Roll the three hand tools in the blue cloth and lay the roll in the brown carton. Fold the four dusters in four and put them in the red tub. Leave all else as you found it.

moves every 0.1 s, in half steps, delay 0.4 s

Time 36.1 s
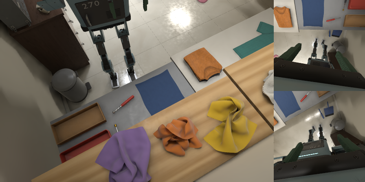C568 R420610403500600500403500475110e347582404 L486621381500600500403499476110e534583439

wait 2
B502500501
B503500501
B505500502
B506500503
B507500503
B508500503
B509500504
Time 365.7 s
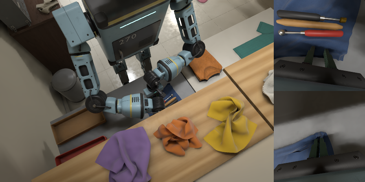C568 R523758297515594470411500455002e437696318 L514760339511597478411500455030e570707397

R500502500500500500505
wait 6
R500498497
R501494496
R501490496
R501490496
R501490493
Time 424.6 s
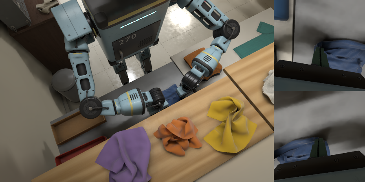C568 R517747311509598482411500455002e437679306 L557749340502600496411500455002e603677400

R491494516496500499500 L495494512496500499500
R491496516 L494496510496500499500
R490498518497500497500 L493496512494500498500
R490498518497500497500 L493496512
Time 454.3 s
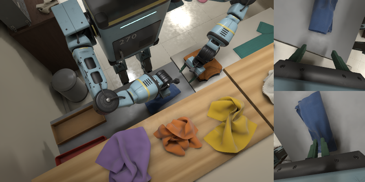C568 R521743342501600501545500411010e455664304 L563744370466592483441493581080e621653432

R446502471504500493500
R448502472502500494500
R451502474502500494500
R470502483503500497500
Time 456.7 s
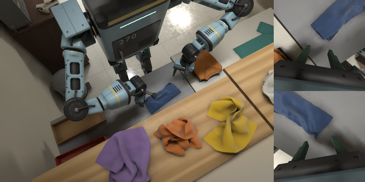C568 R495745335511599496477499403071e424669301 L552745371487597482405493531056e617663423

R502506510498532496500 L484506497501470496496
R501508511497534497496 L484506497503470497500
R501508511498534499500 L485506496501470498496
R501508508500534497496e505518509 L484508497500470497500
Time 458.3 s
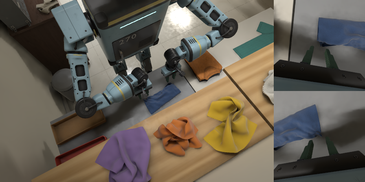C568 R496750343508598484411500455039e428685309 L540750369507599485411500455036e605681409

R502518501 L493518496
R503516500497500497500 L494516498498500499500
R503516500 L496516499497500497500
R501518498497500500500 L497516497
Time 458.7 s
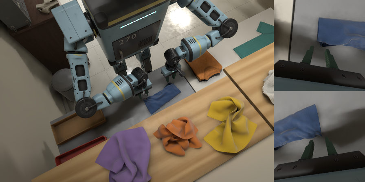C568 R496751343508598484411500455035e428686309 L540751369508598484411500455036e605682409

R501518498497500500500 L500516497
R503516497 L501516496e498500496
R502516494 L502516494
R502516494 L502514494
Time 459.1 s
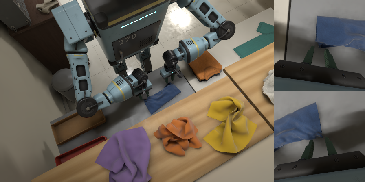C568 R497754343509598483411500454035e428688310 L539755368509598482411500455032e603684408

L500510497
R500504500
hold
hold
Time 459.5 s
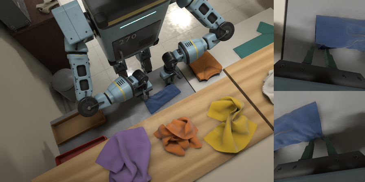C568 R497758342509598481411500454035e428689311 L539758368509598482411500455032e602685408

hold
hold
hold
R500500500500500500496 L500500500500500500496
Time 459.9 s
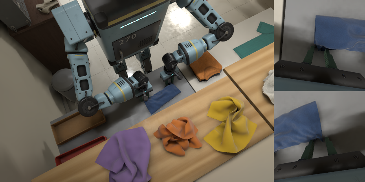C568 R497760342509598481411500454035e428690312 L539759367509598482411500455032e602686408

hold
R500500500500500500496 L500500500500500500496
hold
R500500500500500500496 L500500500500500500496
hold
R500500500500500500496 L500500500500500500496
hold
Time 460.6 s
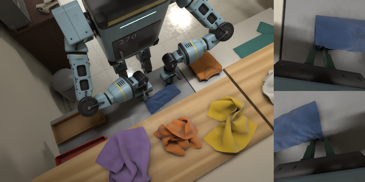C568 R497760342509598481411500454027e428690312 L539759367509598482411500455024e602686408

R500500500500500500496 L500500500500500500496
hold
R500500500500500500496 L500500500500500500497
hold
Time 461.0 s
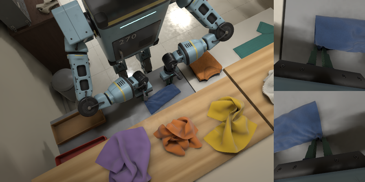C568 R497760342509598481411500454020e428690312 L539759367509598482411500455016e602686408

R500500500500500500497 L500500500500500500497
hold
R500500500500500500497
hold
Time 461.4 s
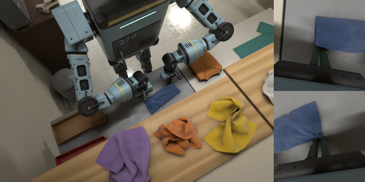C568 R497760342509598481411500454012e428690312 L539759367509598482411500455008e602686408

L500500500500500500497
hold
R500500500500500500497
L500500500500500500505
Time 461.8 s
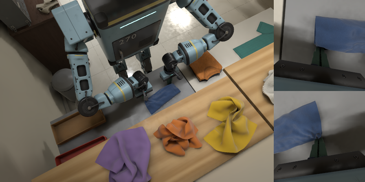C568 R497760342509598481411500454002e428690312 L539759367509598482411500455003e602686408

hold
R500500500500500500505
hold
hold
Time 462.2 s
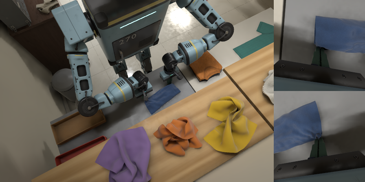C568 R497760342509598481411500454001e428690312 L539759367509598481411500455002e602686408

hold
hold
R501490498 L501490498
R504480498 L501482498
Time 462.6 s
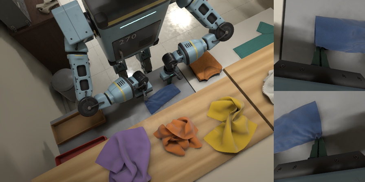C568 R497760342509598481411500454002e428690312 L539759367509598481411500455002e602686408

R504478498 L500480497
R504480495 L501480496
R504480493e503486490 L502480494
R505480494e505484491 L502482494
R505480494e504488493 L502484494
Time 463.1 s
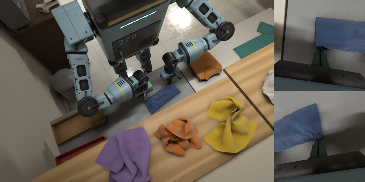C568 R498757341509598482411500454002e428689311 L539757367509598482411500455002e603685408

R506480492502500501500 L504484493502500501500
R505482491 L505484494
R506482490503500500500 L506484490502500501500
R506482487 L506486490
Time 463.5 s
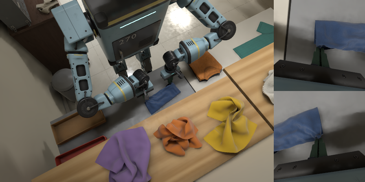C568 R499752340509598481411500454002e429686310 L540753365509598481411500455002e603683407

R506482487502500501500 L506486490503500500500
R507484488 L507486488
R509486486502500501500 L507488485502500501500
R509488484 L507490488
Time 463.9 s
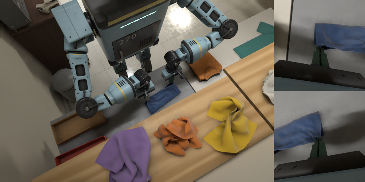C568 R500749338509598483411500454002e429684308 L540750364508598482411499455002e604681406

R507490485 L507492488502500501500e504486493
R507492485502500501500 L507492488503500500500
R509492484 L506492487504500501500
R510494485 L506494487
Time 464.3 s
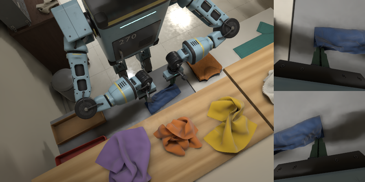C568 R502745335508598484411500454002e430682307 L542746361507598484411499455002e605679405

R510494485 L509494486502500501500
R510494485503500500500 L509492486502500501500
R510494482 L509492486503500503500
R510494482 L509496486504500501500
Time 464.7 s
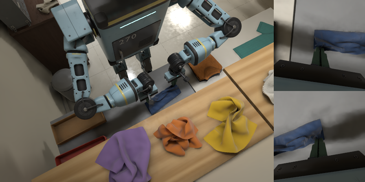C568 R503743332507599485411500454002e430680306 L544745358507599486411500455002e606676404

R511494483e508488494 L510496485
R511496483502500501500 L509494484502500501500
R511496481 L510496482503500503500
R511496481 L511498483
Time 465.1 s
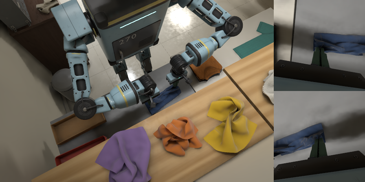C568 R506742328508599486411500454002e431679305 L546743355505599488411499455002e606675403

R511498481 L510498485502500501500
R514498480502500501500 L510498485504500501500
R513498482 L509498484
R507500488 L506500490502500501500
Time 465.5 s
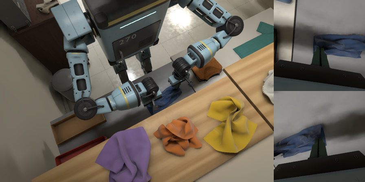C568 R508741324507599487411500454002e432677304 L548742352504599490411499455002e606673402

L503500497
hold
L500500500
hold
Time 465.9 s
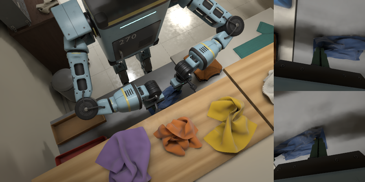C568 R511740320506599488411500454002e434676304 L550742348504600492411500455002e606672401

R501500498 L501500498
R506502490 L506504492
R513506482498500499500 L511506483
R514510478 L514508480
R514512478498500499500 L514510480502500501500e498494493
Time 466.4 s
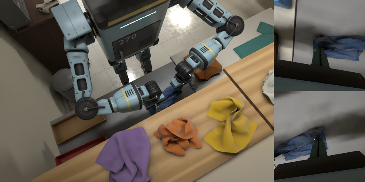C568 R511740320506599488411500454002e434676304 L550742348503600492411499455002e606672401

R515512479497500497500 L513512482
R514512480 L514512483
R513514482 L512512486
R511514483497500500500 L510512485
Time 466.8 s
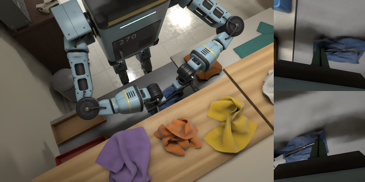C568 R513742316507599487411500454002e435676304 L552743345503600493411499455002e606672400

R509514484 L510514485503500500500
R509516484 L512516486
R510518485 L510516488
R510520488 L509518489502500501500
